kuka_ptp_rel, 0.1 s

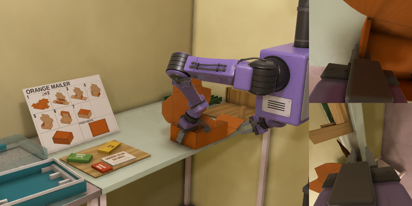R joints 58 70 60 120 -57 71 13, 433 -283 829, 88 0 -48, -48 -1 -88, 29. L joints 95 19 49 96 43 55 -100, 536 75 844, 43 -2 -90, -5 -100 0, 13. Torso joints 826. Base. Camera -595 1466 1554, 65 -70 -29, -73 -69 1

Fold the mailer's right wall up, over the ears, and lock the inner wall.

R: PTP_REL {A1 1.81, A2 1.91, A3 0.07, A4 2.96, A5 3.85, A6 -1.92, A7 -2.73}
R: GRIP(53.3)
L: GRIP(8.6)
